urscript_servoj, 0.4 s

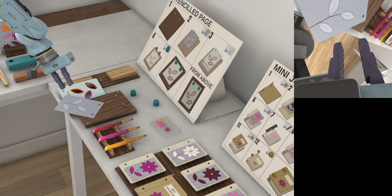R joints -40 29 -10 115 -55 52 2, 494 146 93, 27 -47 -84, 66 -55 52, 22. Torso joints 445. Camera 87 -1064 935, 42 70 -58, 86 -50 2
servoj([-0.6921, 0.5065, -0.1793, 2.0120, -0.9630, 0.9117, 0.0296])
rq_move(178)
set_torso([0.445])

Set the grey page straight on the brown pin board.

servoj([-0.8699, 0.6157, -0.3026, 1.9704, -1.1066, 1.1010, 0.2982])
